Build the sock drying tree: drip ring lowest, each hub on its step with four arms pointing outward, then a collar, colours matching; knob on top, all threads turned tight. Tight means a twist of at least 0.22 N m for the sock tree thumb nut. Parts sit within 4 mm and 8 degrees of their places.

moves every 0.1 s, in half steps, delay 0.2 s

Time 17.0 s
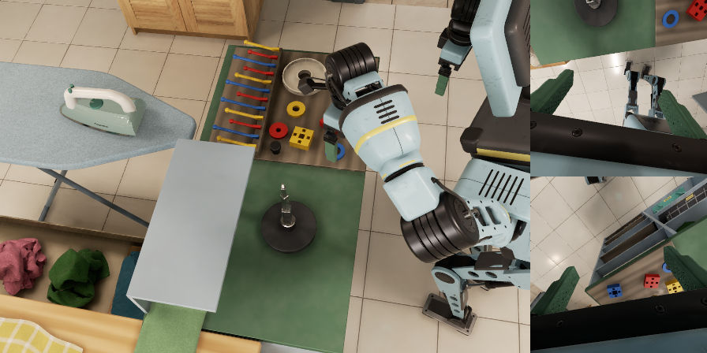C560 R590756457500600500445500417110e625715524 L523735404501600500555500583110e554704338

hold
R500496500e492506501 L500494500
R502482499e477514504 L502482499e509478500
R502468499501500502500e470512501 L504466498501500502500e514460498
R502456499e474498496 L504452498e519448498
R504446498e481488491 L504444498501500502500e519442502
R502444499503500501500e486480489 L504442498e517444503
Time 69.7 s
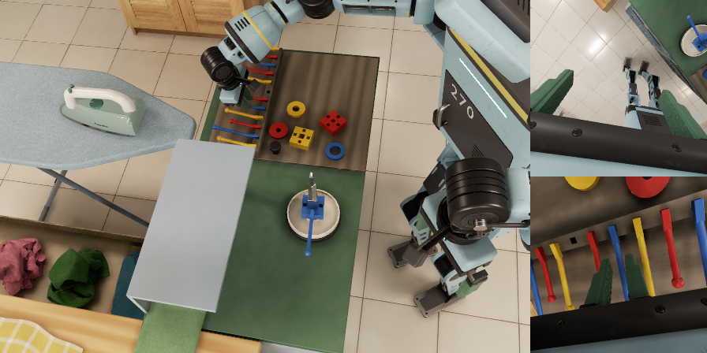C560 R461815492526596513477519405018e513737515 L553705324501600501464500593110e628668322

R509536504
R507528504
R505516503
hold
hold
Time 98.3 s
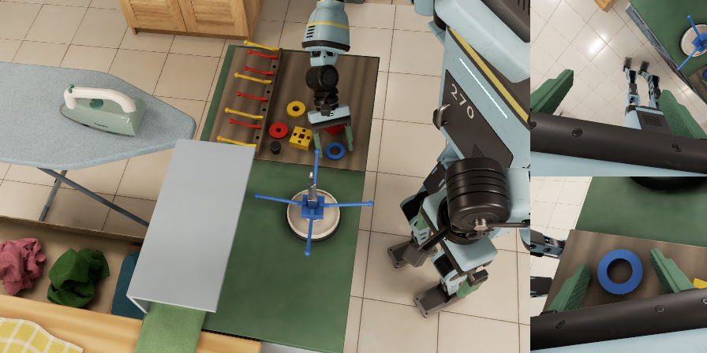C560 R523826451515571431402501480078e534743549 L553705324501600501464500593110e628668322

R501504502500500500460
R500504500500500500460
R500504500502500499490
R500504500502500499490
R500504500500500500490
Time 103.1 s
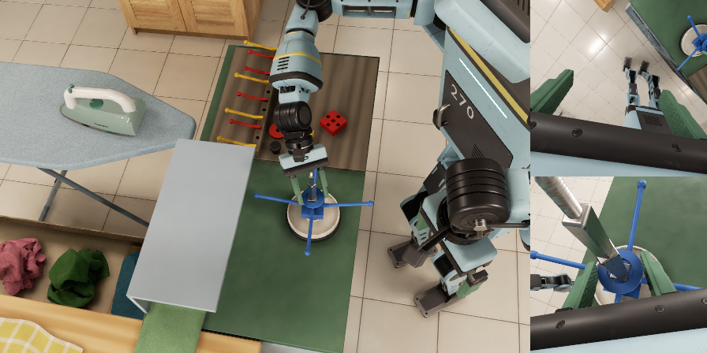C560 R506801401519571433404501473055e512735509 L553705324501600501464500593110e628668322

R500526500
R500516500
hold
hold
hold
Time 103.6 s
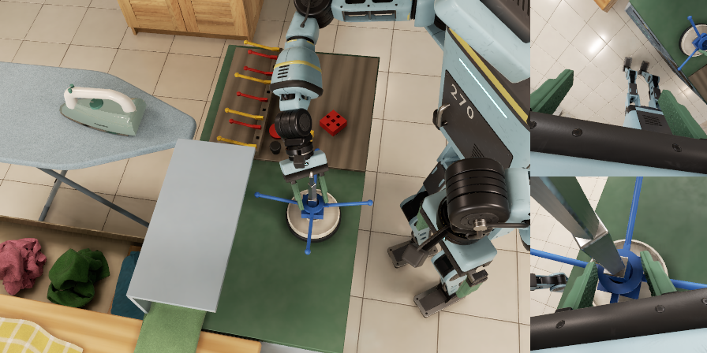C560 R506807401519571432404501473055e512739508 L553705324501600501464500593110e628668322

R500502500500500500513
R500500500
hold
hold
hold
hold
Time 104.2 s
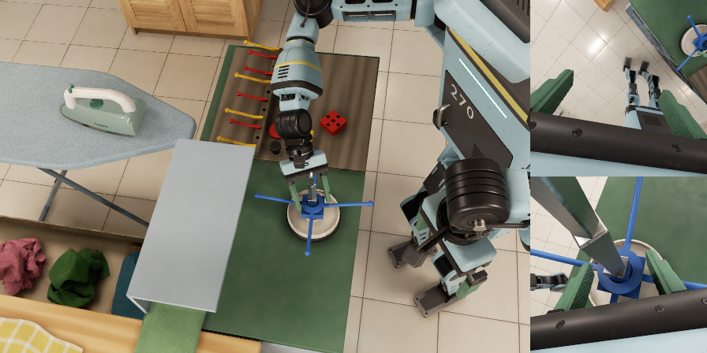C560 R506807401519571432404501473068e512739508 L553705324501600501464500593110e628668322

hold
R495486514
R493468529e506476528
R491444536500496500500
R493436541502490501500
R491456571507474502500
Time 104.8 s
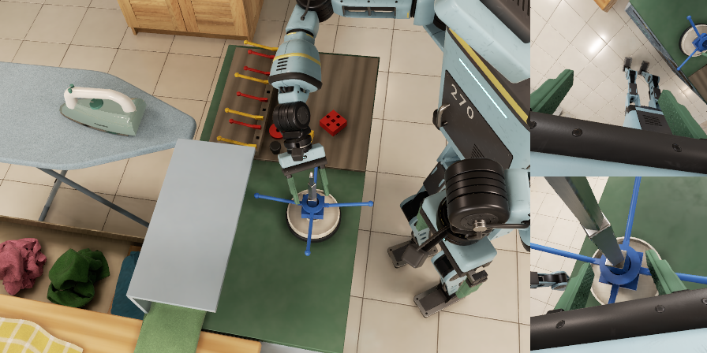C560 R505802405519571432404500473068e512737511 L553705324501600501464500593110e628668322

R489482603512460505511
R488506622514448506500e516500541
R488520628515442508500e512498530
R488530628515438510500e510502522
R486536628516438512500e507504519
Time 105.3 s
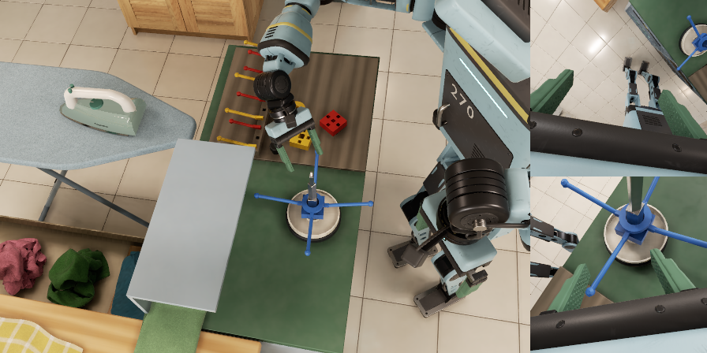C560 R501796433538579451421499438079e517733525 L553705324501600501464500593110e628668322

R485540618511444511500e507504519
R486546606509452510500
R487552580507462511500
R491556557506474507500
R498552530503486503500
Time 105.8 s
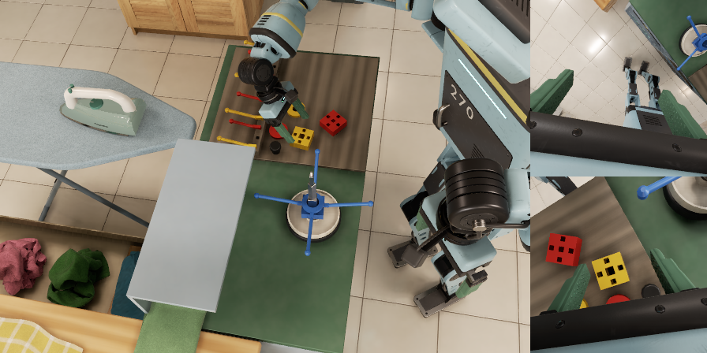C560 R497807462545587479459500409079e520736530 L553705324501600501464500593110e628668322

R499544511502494501500
R499526502
hold
hold
hold
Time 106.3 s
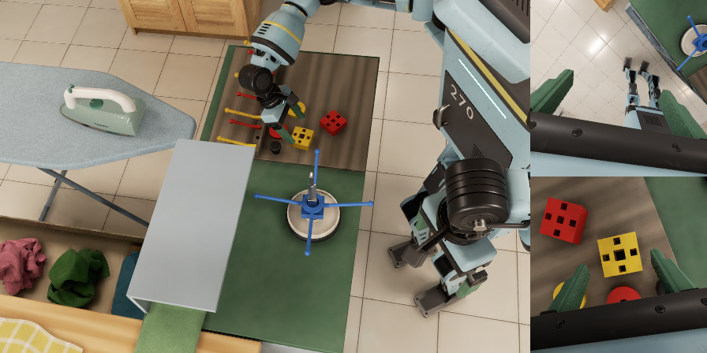C560 R497816466546588484465501406079e519739529 L553705324501600501464500593110e628668322

R502516499
R501532498
R499538498499500502500
R500534500
R500530500
R500524500e497504490
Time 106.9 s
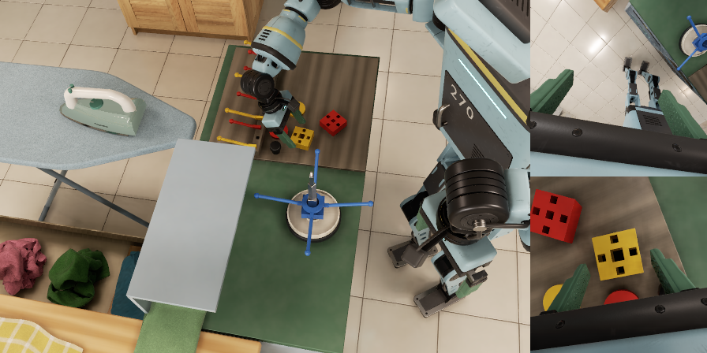C560 R497823466545588483465500406079e519742528 L553705324501600501464500593110e628668322

R500512500
hold
hold
R500500500500500500460
R500500500500500500460
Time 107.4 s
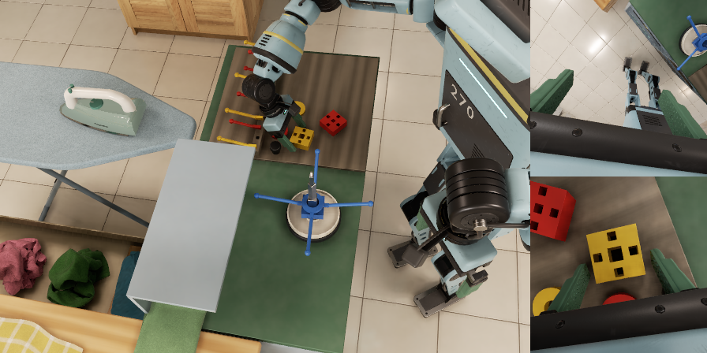C560 R497827466545588483465500406079e519743527 L553705324501600501464500593110e628668322

R500500500500500500460
R500500500500500500460
R500500500500500500490
R500500500500500500490
R500500500500500500490
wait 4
R500480500
R501456498
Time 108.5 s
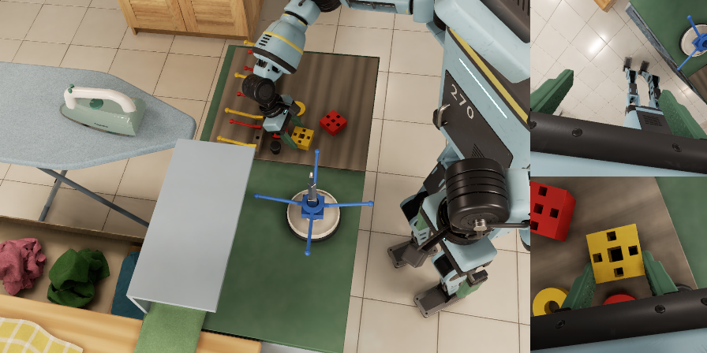C560 R497827466545588483465500406057e519743527 L553705324501600501464500593110e628668322

R501434496500504500500
R501418489500506500500
R503404474500510500500
R505396457499516498500e501454502
R506396440499520498500
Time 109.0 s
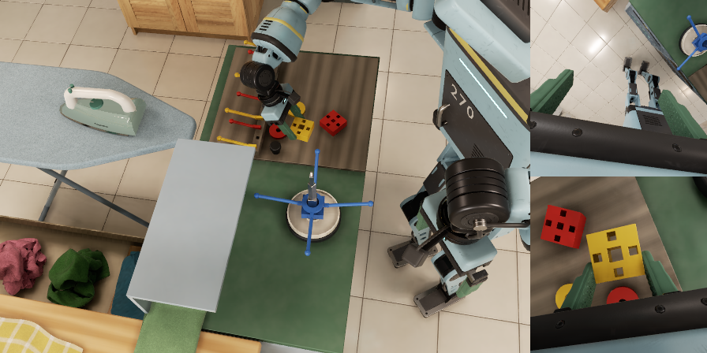C560 R497811464543588482462500408057e520738530 L553705324501600501464500593110e628668322

R507402428499522498500
R509412419499524498500
R509416412500524500500
R509420406500526500500e483458455
R510424402498526501500e484456448
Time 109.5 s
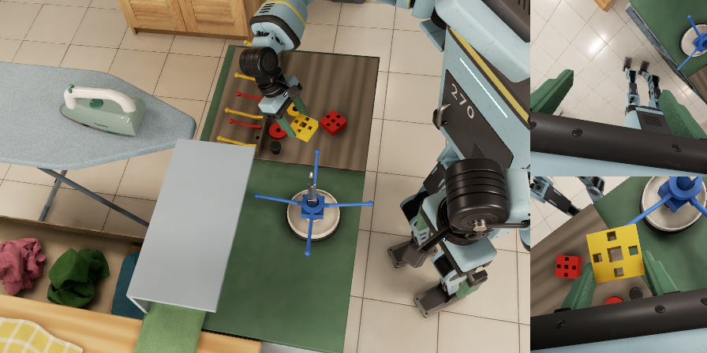C560 R499784446539588473444500417057e518727527 L553705324501600501464500593110e628668322

R510428402498524501500e486460444
R509430404498522501500e489462439
R508440411499518498500e491466436
R509456419499516498500e493474438
R506482432498512501500e494486450
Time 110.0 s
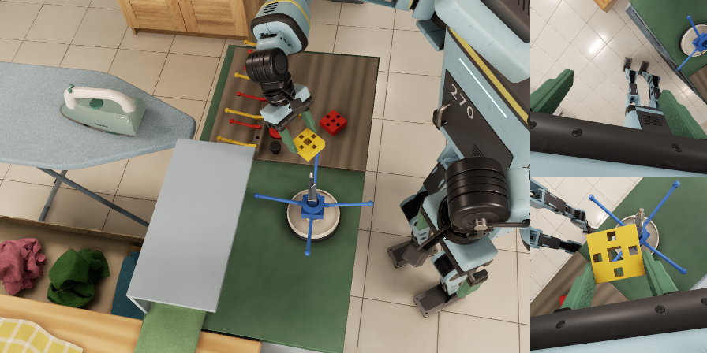C560 R502764420532588465427500432057e514716512 L553705324501600501464500593110e628668322

R504504447499508502500
R503526472500504500500
R499526490
R500518500
hold
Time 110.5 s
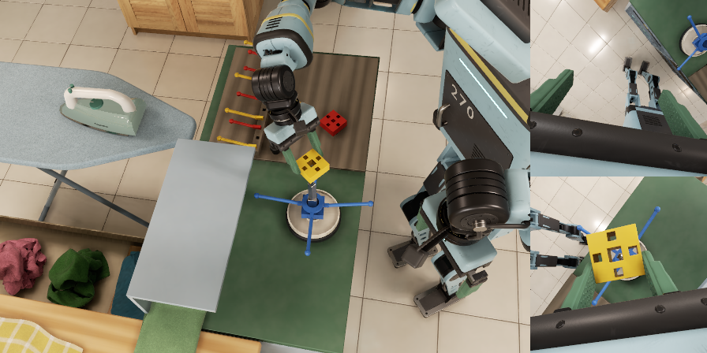C560 R504764405529588463421500438057e512714499 L553705324501600501464500593110e628668322

hold
hold
R498518499499500498500
R498538499
R498548501
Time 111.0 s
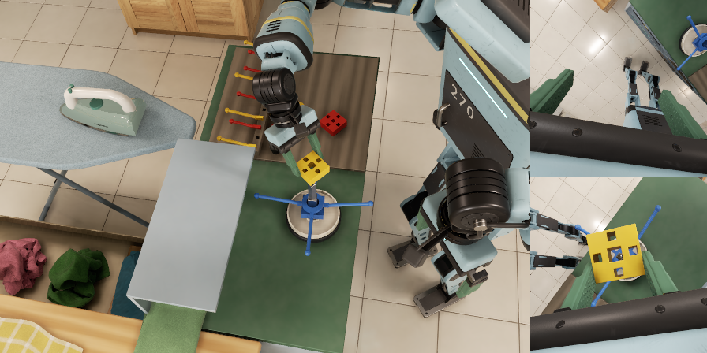C560 R504765406529588463421500438057e512714500 L553705324501600501464500593110e628668322

R498546501
R500546500
R500544500e498516501
R500536500e498510501
R500524500
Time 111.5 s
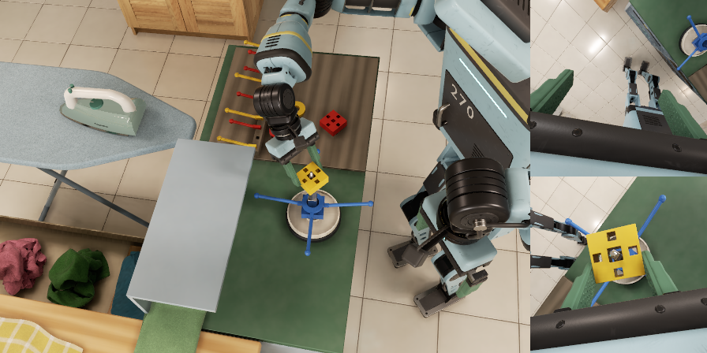C560 R503778405530588462421500438057e511720499 L553705324501600501464500593110e628668322

R500512500
R500510500500502500500
hold
hold
hold
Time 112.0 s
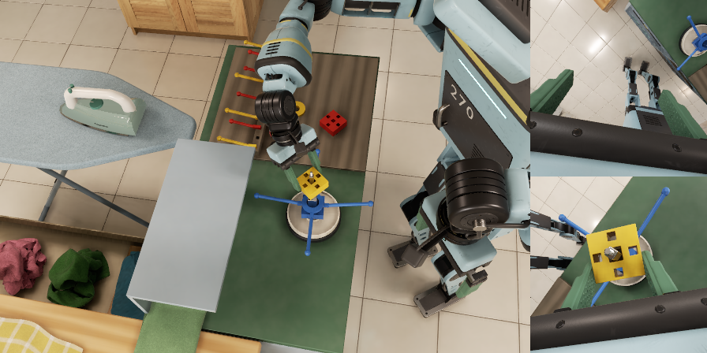C560 R503783406530588462421500439057e511723499 L553705324501600501464500593110e628668322

hold
R500520500
R500544500
R500558500
R499558498
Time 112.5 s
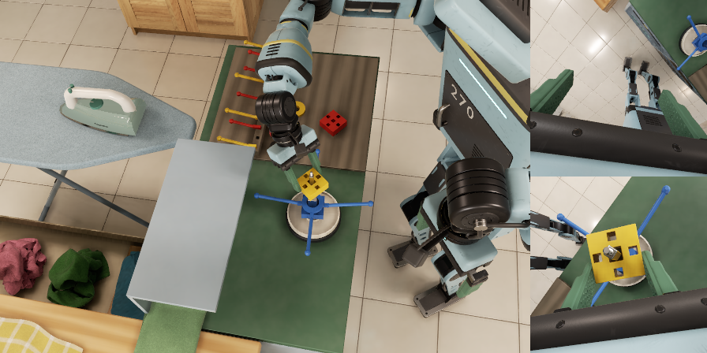C560 R503785406530588462421500439057e511723499 L553705324501600501464500593110e628668322

R500548500
R500534500
R500518500
hold
hold
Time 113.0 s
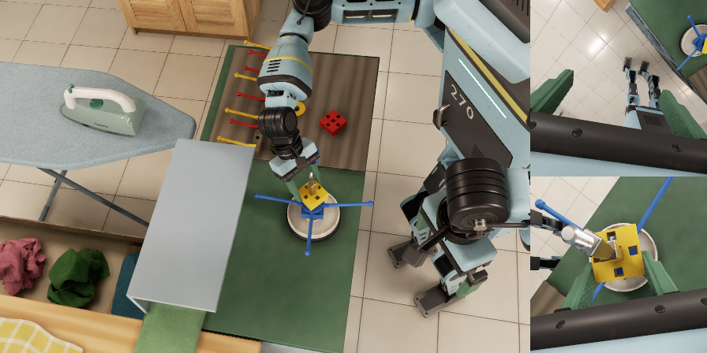C560 R503798405530587462421500439057e510731498 L553705324501600501464500593110e628668322

R500500500500500500512
hold
R498500499
hold
hold
hold
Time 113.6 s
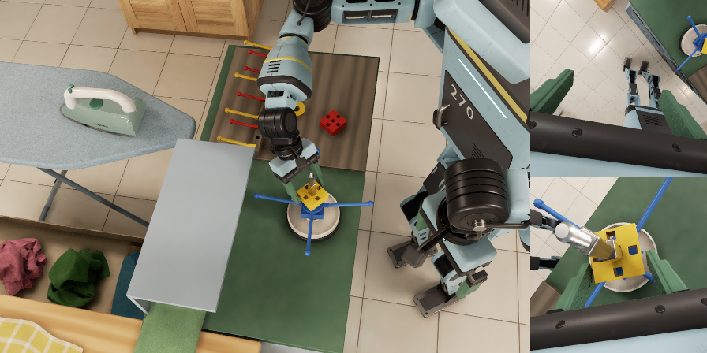C560 R503798405530587462421500439069e510731498 L553705324501600501464500593110e628668322

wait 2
R496480509e502482508
R489462522
R478460541501498502500
R472474564502496499500
R467492590506490498500
